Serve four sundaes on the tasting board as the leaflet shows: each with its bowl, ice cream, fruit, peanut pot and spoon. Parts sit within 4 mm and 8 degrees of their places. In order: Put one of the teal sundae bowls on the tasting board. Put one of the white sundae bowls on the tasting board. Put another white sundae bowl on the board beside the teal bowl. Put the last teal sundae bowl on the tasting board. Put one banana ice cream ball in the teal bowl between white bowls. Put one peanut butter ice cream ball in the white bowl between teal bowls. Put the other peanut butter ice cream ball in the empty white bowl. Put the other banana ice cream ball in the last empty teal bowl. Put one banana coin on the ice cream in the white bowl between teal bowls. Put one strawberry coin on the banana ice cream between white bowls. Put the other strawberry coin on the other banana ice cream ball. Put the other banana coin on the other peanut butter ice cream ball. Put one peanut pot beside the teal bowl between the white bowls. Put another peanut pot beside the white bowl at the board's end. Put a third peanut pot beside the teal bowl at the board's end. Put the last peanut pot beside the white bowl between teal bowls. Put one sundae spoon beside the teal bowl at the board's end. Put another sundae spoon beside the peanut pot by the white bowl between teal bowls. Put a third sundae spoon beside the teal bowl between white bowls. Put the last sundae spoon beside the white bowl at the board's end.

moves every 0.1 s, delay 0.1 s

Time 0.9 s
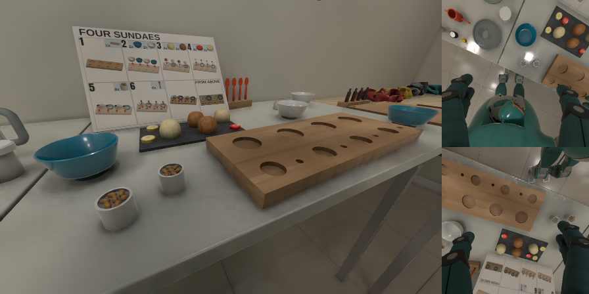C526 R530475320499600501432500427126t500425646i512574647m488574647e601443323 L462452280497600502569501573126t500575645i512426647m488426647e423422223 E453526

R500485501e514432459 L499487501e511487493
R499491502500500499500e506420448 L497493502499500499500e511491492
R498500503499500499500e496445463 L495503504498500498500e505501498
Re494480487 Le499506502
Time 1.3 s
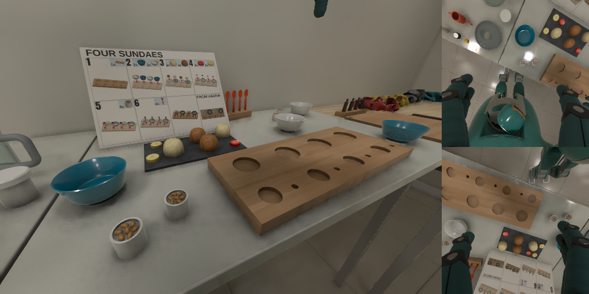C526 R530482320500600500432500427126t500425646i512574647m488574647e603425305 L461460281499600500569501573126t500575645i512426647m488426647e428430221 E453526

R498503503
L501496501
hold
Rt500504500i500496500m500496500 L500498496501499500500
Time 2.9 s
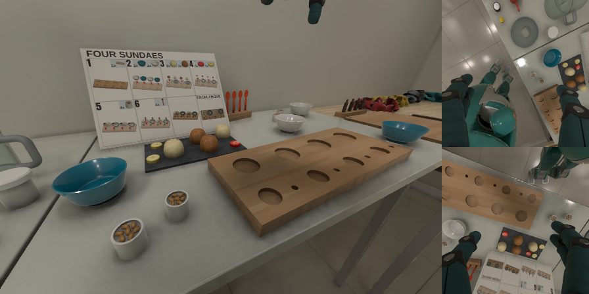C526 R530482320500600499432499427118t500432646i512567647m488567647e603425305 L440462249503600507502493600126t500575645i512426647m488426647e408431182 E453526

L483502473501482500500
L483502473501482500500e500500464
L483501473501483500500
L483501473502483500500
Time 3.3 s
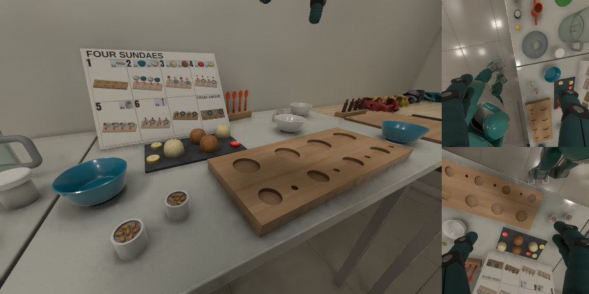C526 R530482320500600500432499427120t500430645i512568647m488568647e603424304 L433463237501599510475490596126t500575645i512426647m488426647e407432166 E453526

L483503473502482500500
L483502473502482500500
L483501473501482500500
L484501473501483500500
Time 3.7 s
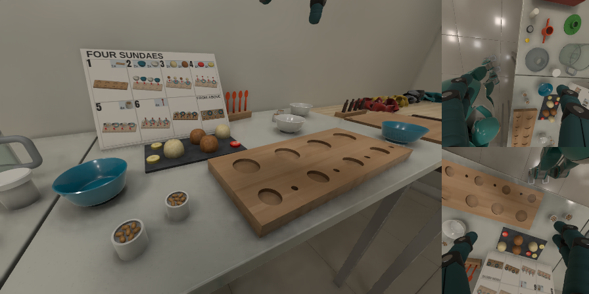C526 R530482320500600499432499427121t500430645i512568647m488568647e603424304 L425464225498599513449487585126t500575645i512426647m488426647e409435150 E453526

L484502472501483500500
L483502473501482501500
L483502473501482501500
L483502473502482501500
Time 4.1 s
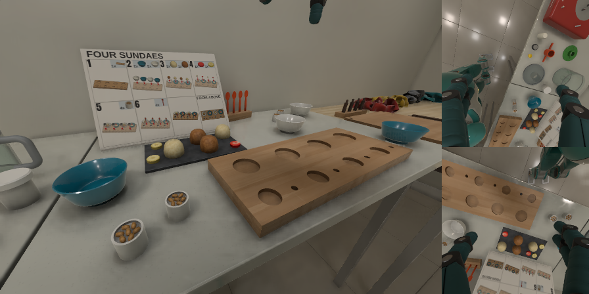C526 R530482320500600499432499427121t500430645i512568647m488568647e603424304 L418465212493599514428485568126t500575645i512426647m488426647e413438136 E453526

L483502473502482501500
L484502473501483501500
L484502473501483501500
L483502473501482501500
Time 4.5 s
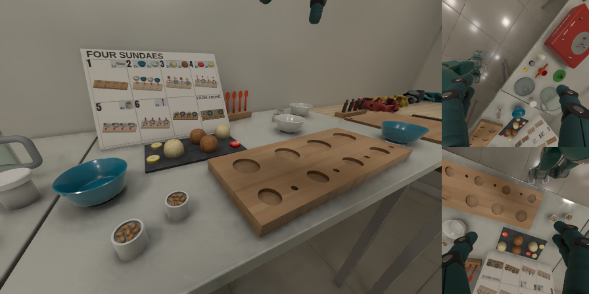C526 R530482320500600499432499427121t500430645i512568647m488568647e603424304 L411466202489598515414483549126t500575645i512426647m488426647e418441127 E453526

L483502473501482501500
L483502474501482502500
L483502474500482502500
L483501473500482501500
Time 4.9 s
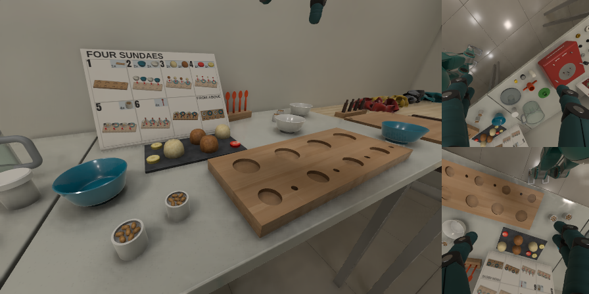C526 R530482320500600499432500427121t500430645i512568647m488568647e603424304 L403467188482598512404480520126t500575645i512426647m488426647e426444116 E453526

L483501473501482502500
L484502473501483502500e512508487
L484502474500483502500
L483502474500482502500
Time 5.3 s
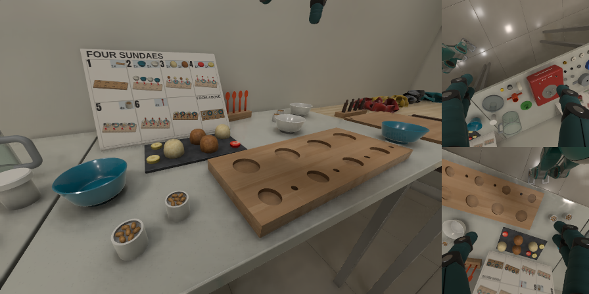C526 R530482320500600500432500427121t500430645i512568647m488568647e603424305 L395468176477597508403478493126t500575645i512426647m488426647e432447110 E453526

L483503474500482502500
L484502476500484502500
L490501485500490501500
L497500495
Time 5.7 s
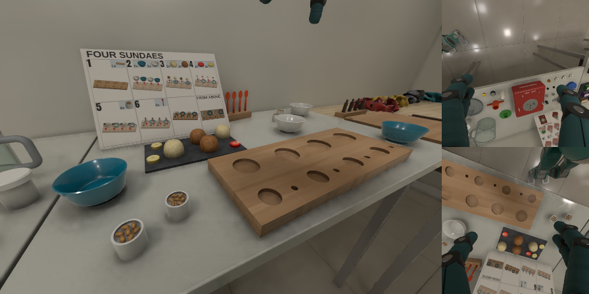C526 R530482320500600500432500427121t500430645i512568647m488568647e603424305 L389469166474597503407476471126t500575645i512426647m488426647e436448107 E453526

hold
hold
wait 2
B500498499
B500494496
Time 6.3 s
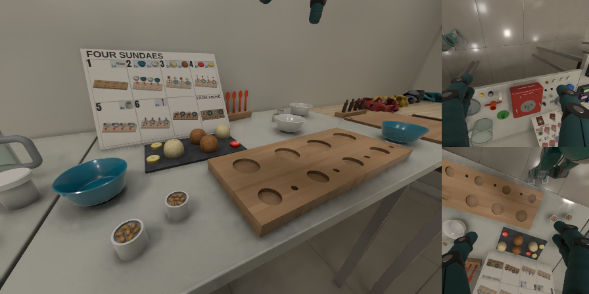C526 R530482320500600500432500427121t500430645i512568647m488568647e603424304 L389469166474597502407476471126t500575645i512426647m488426647e436448107 E453526

B501490494
B501487491
B501483489
B501479487
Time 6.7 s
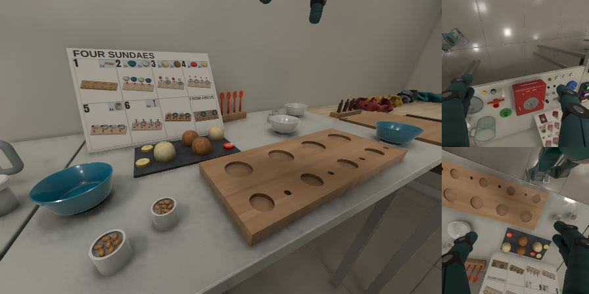C526 R530482320500600500432500427121t500430645i512568647m488568647e603424305 L389469166474597503407476471126t500575645i512426647m488426647e436448107 E453526

B501476485
B501474482
B502471480
B502468479
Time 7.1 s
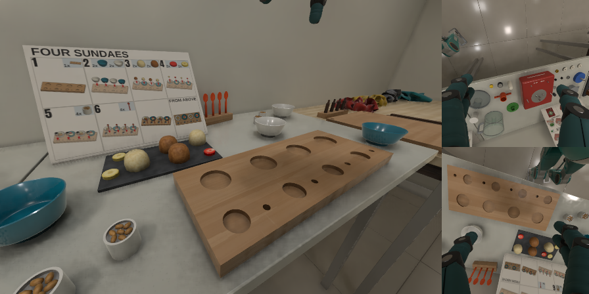C526 R530482320500600500432500427121t500430645i512568647m488568647e603424305 L389469166474597503407476471126t500575645i512426647m488426647e436448107 E453526

B502466478
B501465477
B501464476
B502463476
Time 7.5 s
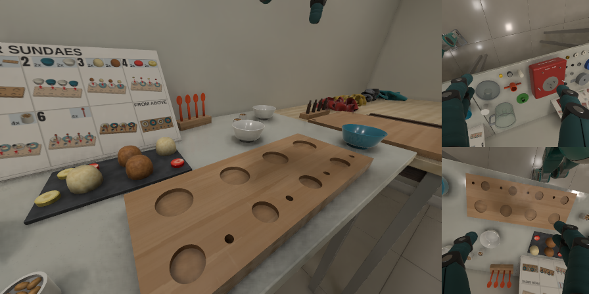C526 R530482320500600499432500427121t500430645i512568647m488568647e601424304 L389469166474597502407476471126t500575645i512426647m488426647e436448105 E453526

B502462476
B502462475
B501463475
B501464476
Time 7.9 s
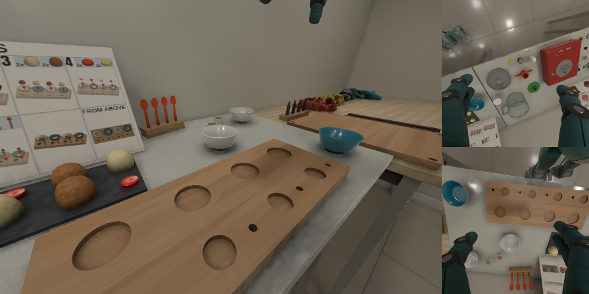C526 R530482320500600499432499427121t500430645i512568647m488568647e601424303 L389469166474597502407476471126t500575645i512426647m488426647e436447105 E453526

B502465477
B502466478
B502468479
B501470481
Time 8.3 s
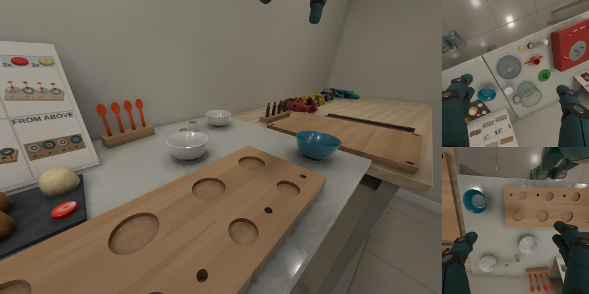C526 R530482320500600499432499427121t500430645i512568647m488568647e603424304 L389469166474597502407476471126t500575645i512426647m488426647e436447107 E453526

B501473483
B501476484
B501480486
B501483489
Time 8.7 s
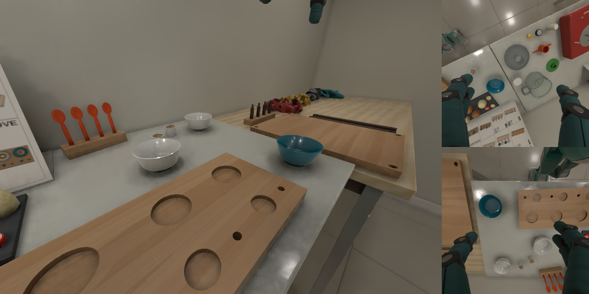C526 R530482320500600499432499427121t500430645i512568647m488568647e603424304 L389469166474597502407476471126t500575645i512426647m488426647e436448107 E453526

B501487492
B501490494
B500494496
hold
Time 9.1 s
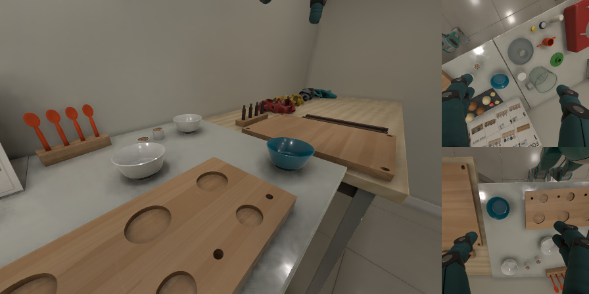C526 R530482320500600499432499427121t500430645i512568647m488568647e603424304 L389469166474597502407476471126t500575645i512426647m488426647e436448107 E453526

hold
hold
hold
hold
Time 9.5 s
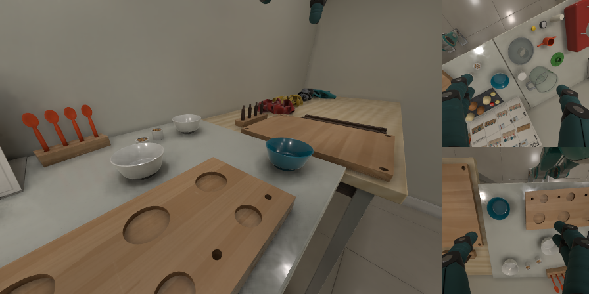C526 R530482320500600500432500427121t500430645i512568647m488568647e603424305 L389469166474597503407476471126t500575645i512426647m488426647e436448107 E453526

R505519506500494500500
R509539511500488500500
R510549514500486500500
R510550515500485500500e510530515
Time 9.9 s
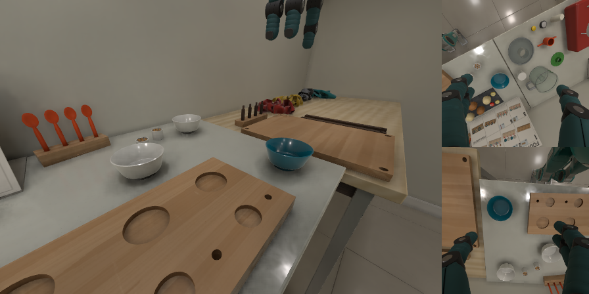C526 R533496324500600499443499418121t500430645i512568647m488568647e606435311 L389469166474597503407476471126t500575645i512426647m488426647e436448107 E453526

R511550514500484500500e506515506
R511550513501485500500
R512550514501485500500
R511551514500485500500
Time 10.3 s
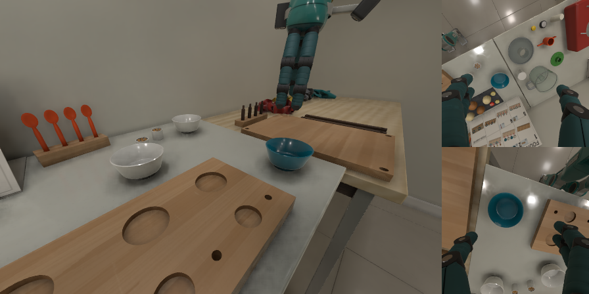C526 R537516330500600500461500408121t500430645i512568647m488568647e608439313 L389469166474597503407476471126t500575645i512426647m488426647e436448107 E453526

R509546512501488500500
R506538508501492500500
R503521503501496500500
R501506501
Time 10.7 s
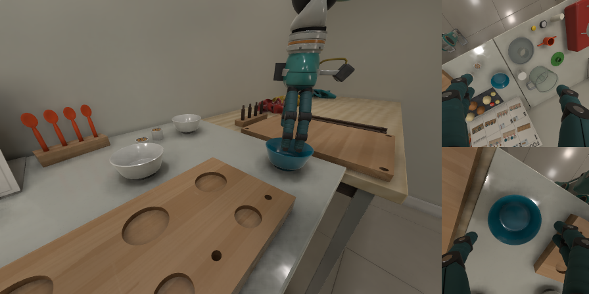C526 R541535335500600500476500403121t500430645i512568647m488568647e609450318 L389469166474597502407476471126t500575645i512426647m488426647e436448107 E453526

hold
hold
R504508499
R507516497499500500500
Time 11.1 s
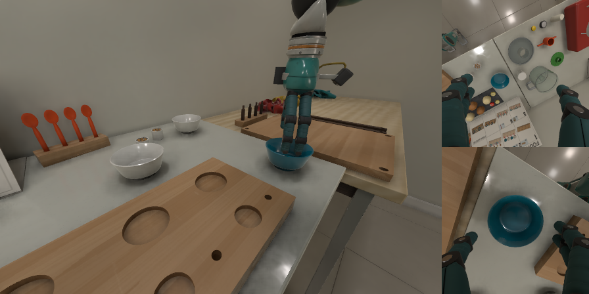C526 R541536335500600500476500403121t500430645i512568647m488568647e609450318 L389469166474597503407476471126t500575645i512426647m488426647e436448107 E453526

R505517497
R501514499500500500500
R500512500
R500510501
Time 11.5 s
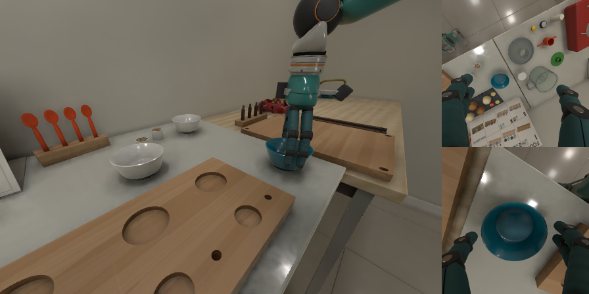C526 R543542334500600500476500403121t500430645i512568647m488568647e609453319 L389469166474597502407476471126t500575645i512426647m488426647e436448107 E453526

R500505500
R500501500
hold
hold
Rt500506500i500496500m500496500
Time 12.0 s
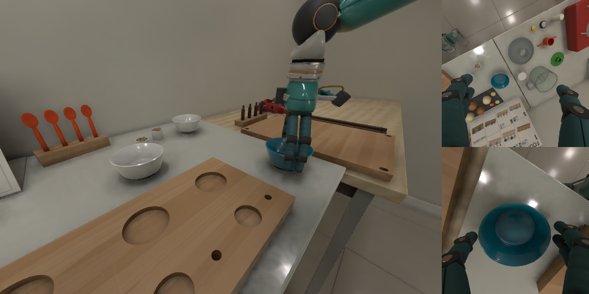C526 R543544334500600500476500403119t500432646i512567647m488567647e610455319 L389469166474597502407476471126t500575645i512426647m488426647e436448107 E453526

hold
Rt500505500i500496500m500496500
Rt500503500i500496500m500496500
Ri500496500m500496500
Ri500496500m500496500
Rt500502500i500496500m500496500
Rt500503500i500496500m500496500
Rt500503500i500496500m500496500
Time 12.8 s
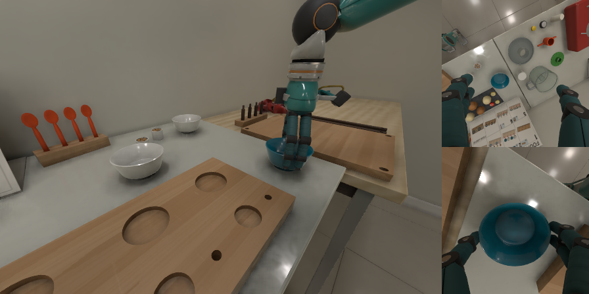C526 R543544334500600500476500403102t500439646i512558647m488558647e610455319 L389469166474597502407476471126t500575645i512426647m488426647e436448107 E453526

Rt500503500i500496500m500496500
Rt500503500i500496500m500496500
Rt500503500i500496500m500496500
Rt500498500i500496500m500496500
Ri500501500m500496500
Rt500501500i500500499m500500499
Rt500506500i500497500m500498500
R500496500t500510500i500494500m500495500
R500489500t500510501i500492501m500492501
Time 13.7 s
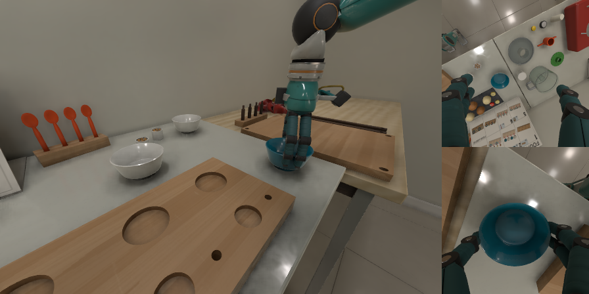C526 R543544334500600500476500403093t500443646i512553646m488553646e609455319 L389469166474597502407476471126t500575645i512426647m488426647e436448107 E453526

R500481500
R500475500t500509501i500490501m500490501
R500478500m500490500
Rt500510500i500491500
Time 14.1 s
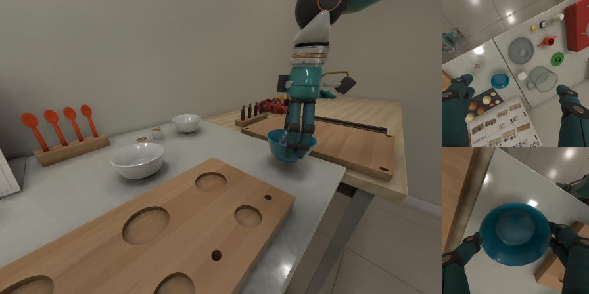C526 R543537334500600500476500403092t500444646i512553647m488552647e609447317 L389469166474597502407476471126t500575645i512426647m488426647e436448107 E453526

R500498500
hold
hold
R481498491500494500500
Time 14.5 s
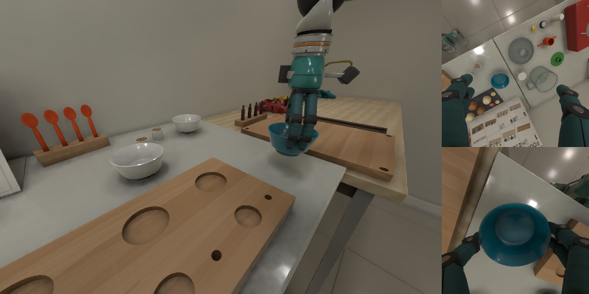C526 R543534334500600500476500403091t500444645i512552647m488551647e608445316 L389469166474597502407476471126t500575645i512426647m488426647e436448107 E453526

R463496481500488500500e495572531
R454495478500485500500e477580534
R451494477500484500500e458566532
R451493475500484500500
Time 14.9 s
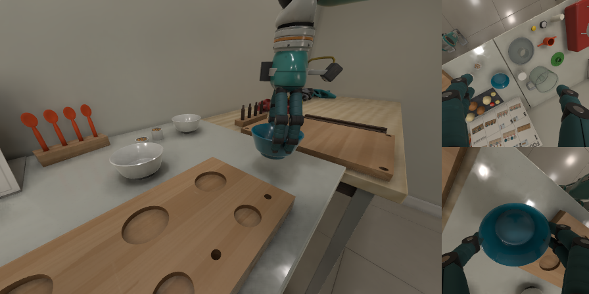C526 R527532326500600499494499400091t500444645i512552647m488551647e599475329 L389469166474597502407476471126t500575645i512426647m488426647e436448107 E453526

R452494474500484500500
R452493475500484500500e439520517
R454496476500485500500e443502513
R465506482500489500500e459497507
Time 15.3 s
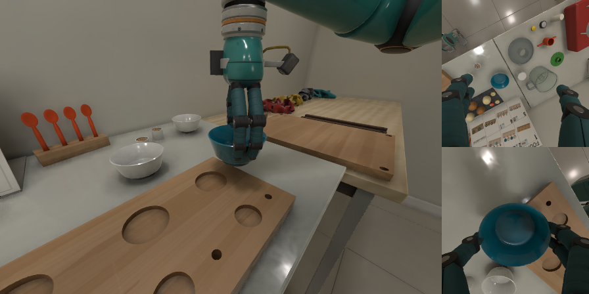C526 R506529315501600500519500402091t500444645i512552647m488551647e573485337 L389469166474596502407476471126t500575645i512426647m488426647e436447107 E453526

R478515489500493500500e476504502
R490512495
R497504498500499501500
R500500500
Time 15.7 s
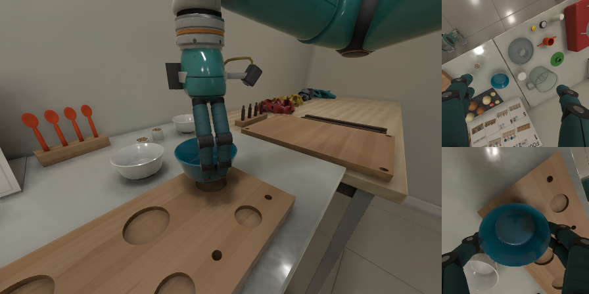C526 R497534311501600500528500404091t500444645i512552647m488551647e566487338 L389469166474597502407476471126t500575645i512426647m488426647e436448107 E453526

hold
R501500500
R504501499499500500500
R507502498
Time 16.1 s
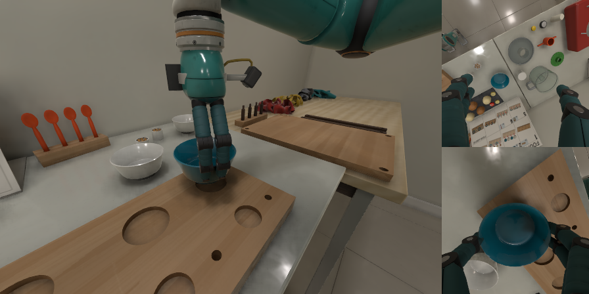C526 R498534311500600500528500404091t500444645i512552647m488551647e567487338 L389469166474597502407476471126t500575645i512426647m488426647e436448107 E453526

R506501498499500500500
R502500499
hold
hold
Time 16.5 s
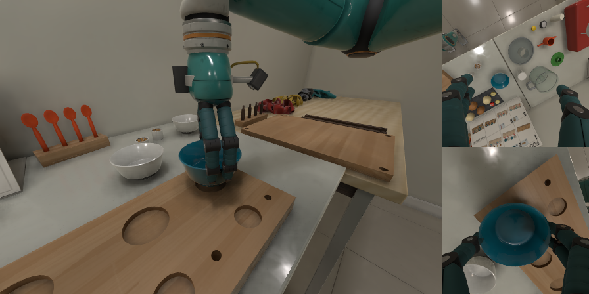C526 R500535310500600499528499404091t500444645i512552647m488551647e569487338 L389469166474597502407476471126t500575645i512426647m488426647e436448107 E453526

hold
R500502500
R499505500
R500507500
R500507500
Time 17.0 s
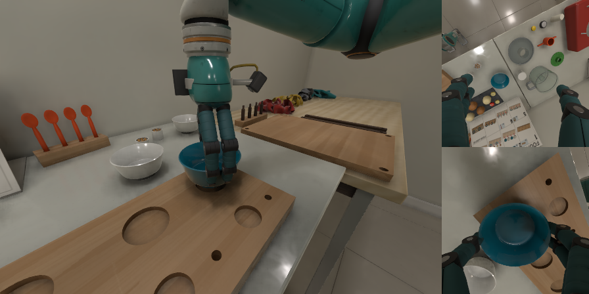C526 R499536310500600499528499404091t500444645i512552647m488551647e569488337 L389469166474597502407476471126t500575645i512426647m488426647e436448107 E453526

R500506500
R500505500
R500503499
R500501499
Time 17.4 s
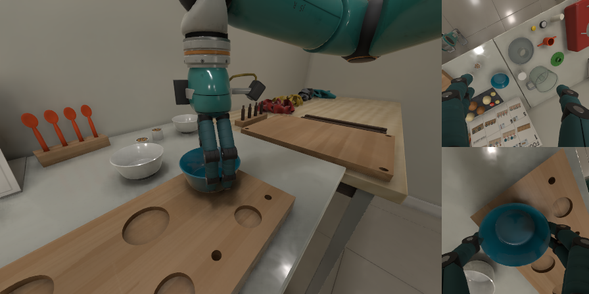C526 R499539310500600499528499404091t500444645i512552647m488551647e569489337 L389469166474597502407476471126t500575645i512426647m488426647e436448107 E453526

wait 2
Rt500505501i500496500m500496500
Rt500501500i500500501m500501500
Rt500499500i500502500m500502500
Rt500497500i500503500m500503500
Rt500496500i500503500m500503500
Rt500493500i500508500m500508500
Rt500493500i500509500m500510500
Rt500496500
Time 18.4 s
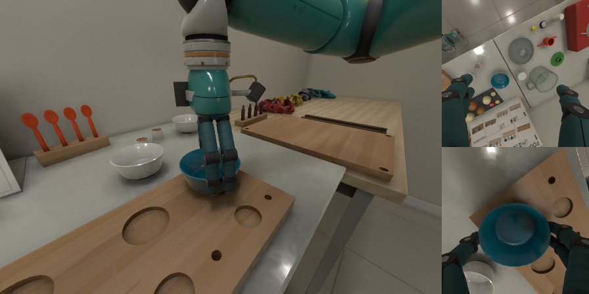C526 R499539310500600499528499404105t500437645i512559647m488558647e569489337 L389469166474597502407476471126t500575645i512426647m488426647e436448107 E453526

hold
hold
Rt500501501
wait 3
E502500
E518498
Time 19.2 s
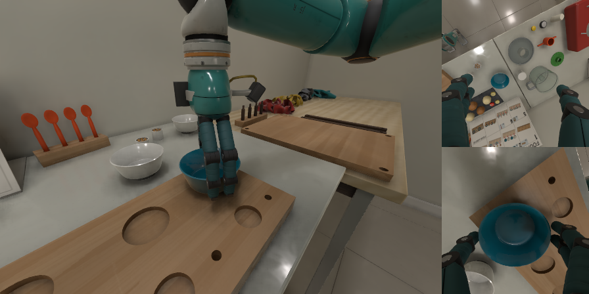C526 R499539310500600499528499404112t500435646i512564647m488564647e569489337 L389469166474597502407476471126t500575645i512426647m488426647e436448107 E453526

E548495
E582491
E607488
E615487
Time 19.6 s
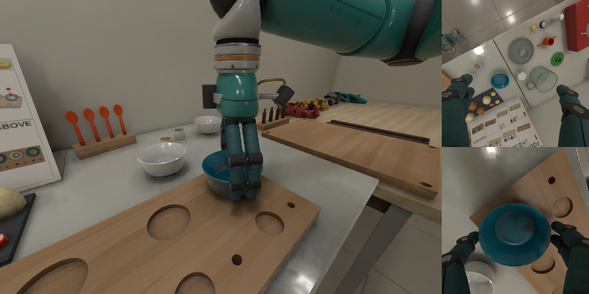C525 R518540309500600499505499400112t500435646i512564647m488564647e591489319 L377470194475597508403476493126t500575645i512426647m488426647e410448126 E466525

E605488
E577491
hold
hold
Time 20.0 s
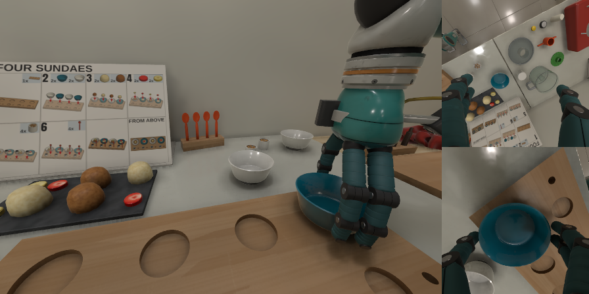C522 R547541297500600499466499406112t500435646i512564647m488564647e619490278 L373470246480597517408476531126t500575645i512426647m488426647e377449170 E489522

hold
hold
hold
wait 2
R500496500t500496500i500504500m500504500
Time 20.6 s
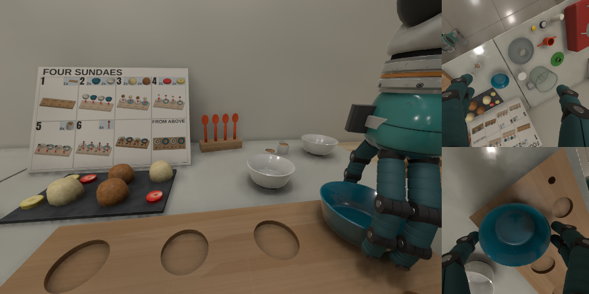C522 R552541294499600499460499408112t500435646i512564647m488564647e622490270 L375471254482597519410476537126t500575645i512426647m488426647e373449178 E493522

R500490500
R500486501
R497484503i500501500
R486486512
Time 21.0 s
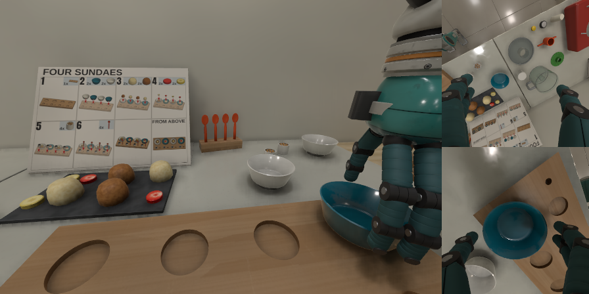C522 R551535294499600499460499408120t500431646i512568647m488568647e622488272 L375471254482597519410476537126t500575645i512426647m488426647e373449178 E493522

R475490521
R469495528e469492527
R467498532501500499500e466490526
R470499536e466497522
